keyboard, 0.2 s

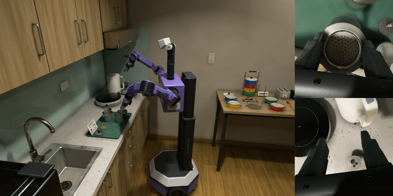R -248 572 2115, -54 82 19, 33 0 94, 55. L -240 759 1529, -49 87 2, 3 0 100, 65. Base. Camera 1705, -1 39 92, 100 2 0

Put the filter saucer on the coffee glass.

L> a17 f4 w1 x5
